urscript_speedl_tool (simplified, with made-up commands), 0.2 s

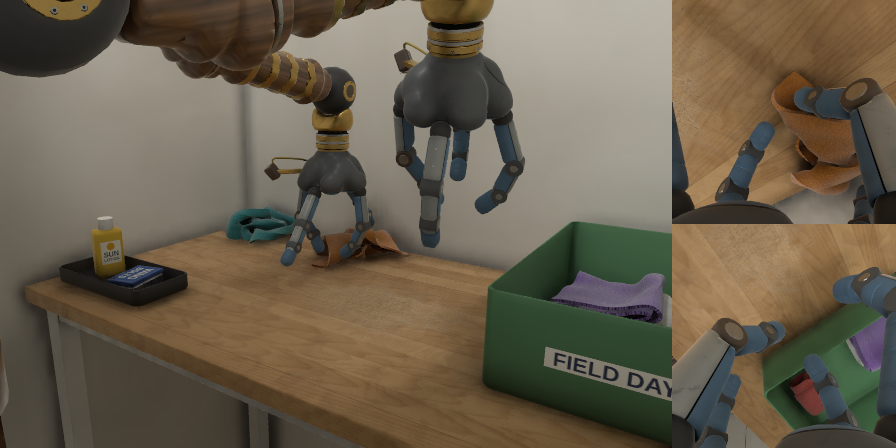R 139 139 696, 6 95 30, 93 6 -36, 37, tips 0 -12 179, 72 0 179, 0 45 179, -90 0 179. L -8 298 1008, -1 100 0, -85 -1 53, 36, tips 0 28 179, 140 0 163, 0 -28 179, -146 0 157. Base. Camera 339, 0 25 97, 100 0 0

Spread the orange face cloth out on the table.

right: speedl(in_tool([0.000, 0.000, 0.000, 0.00, 0.00, 0.00]), a=5)
right: rq_move(206)
right: set_thumb([0.000, 0.000, 0.000])
right: set_index([0.000, 0.000, 0.000])
right: set_middle([0.000, 0.000, 0.000])
right: set_ring([0.000, 0.000, 0.000])
left: speedl(in_tool([-0.007, 0.003, 0.054, 0.00, 0.00, 0.00]), a=5)
left: rq_move(208)
left: set_thumb([0.000, 0.000, 0.000])
left: set_index([0.000, 0.000, 0.000])
left: set_middle([0.000, 0.000, 0.000])
left: set_ring([0.000, 0.000, 0.000])
set_base([0.000, 0.000, 0.00])
